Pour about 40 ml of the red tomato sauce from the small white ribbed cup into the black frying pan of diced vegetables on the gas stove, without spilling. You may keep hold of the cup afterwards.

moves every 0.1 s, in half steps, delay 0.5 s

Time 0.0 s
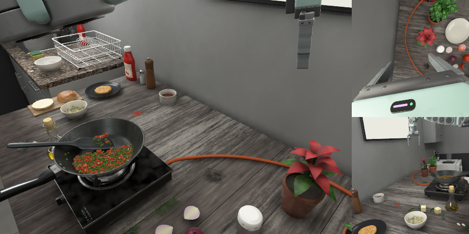C533 R578552391516599495455503411110e521486365

hold
R496506515499496498500
R491516541500492496500
R483524566499488494500
R476528585499484494500
R470528591499484492500
R465524596500484491500
R463522596501484493500
R462522593501486493500
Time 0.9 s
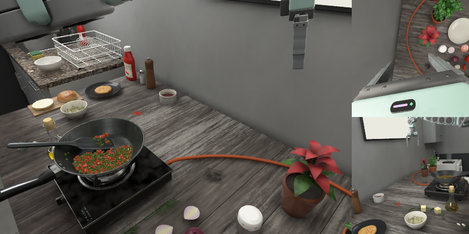C533 R576556401520598496462504408110e519488369

R461522587501488493500
R459520581499488494500
R458516575499488494500
R456516574500488496500
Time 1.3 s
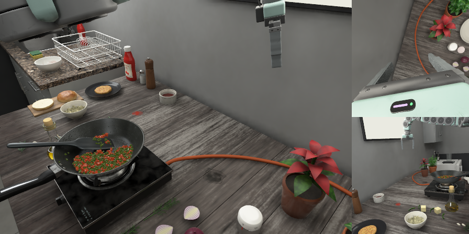C533 R569561419525597498472505404110e513491381

R453520573502488495500
R447522575501488493500e417638595
R440522578501490493500e408612601
R432532584499490494500e400590602
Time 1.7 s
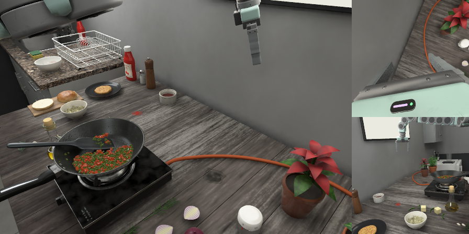C533 R560565437529596500481506402110e506493393

R415546587498488494500e402574595
R426530582499488492500e414550579
R438520573499488492500e420540567
R426522571499488494500e416542567
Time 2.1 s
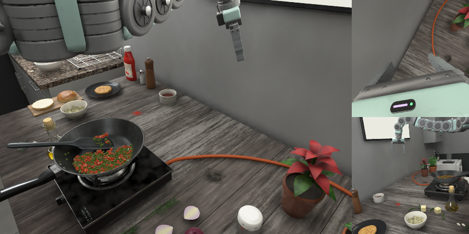C533 R552566452533594504490508401110e496509406

R425522569499488492500e412542564
R426526565499488492500e418538553
R423526564499488492500e425528539
R422526562499486494500e426530534
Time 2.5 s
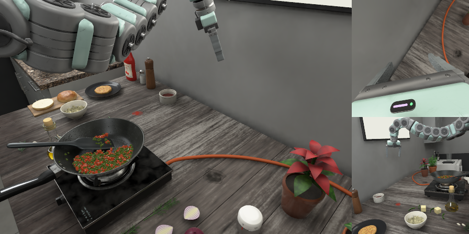C533 R535573470536593507499507400110e476522424

R420526561499486494500e427530532
R420528556499486492500e431524521
R418532553499484492500
R417536549501484493500e427530508
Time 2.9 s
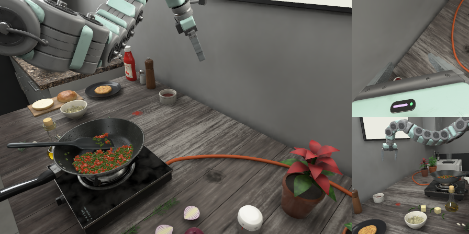C533 R516579485541591510510506401110e459529435

R418538546501484493500e425540513
R418544542500482491500e428538505
R420548541500480489500e433536496
R424556535500480489500
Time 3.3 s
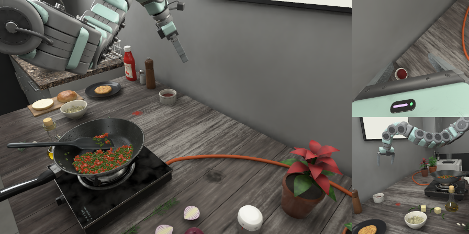C533 R499586497544589514522505402110e444535440

R429560533500478491500
R442562523500480491500
R459554516501482493500
R477530508500490496500
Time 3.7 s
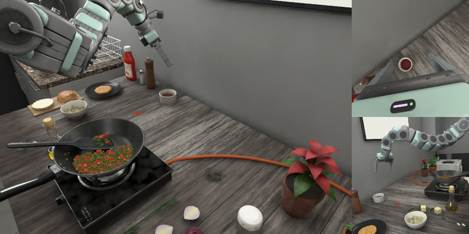C533 R483594505547586519533503406110e429542441

R495510504
hold
hold
R499500498
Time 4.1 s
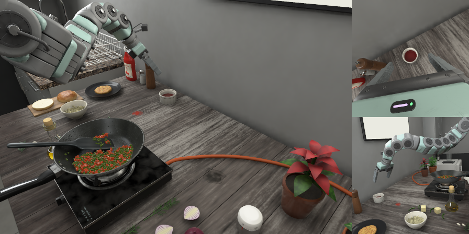C533 R470607511549583526546500411110e420551439

hold
R500504500
R500516500e497518499
R500530500e497534499
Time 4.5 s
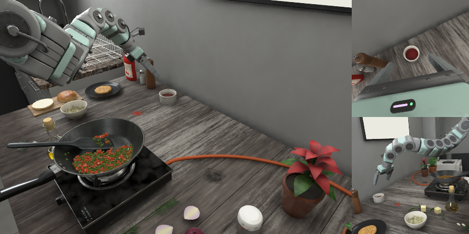C533 R470608511550583527547500412110e419552438

R499544498e499546498
R500552500e499550498
R500554500e501550497
R500550500e501546497
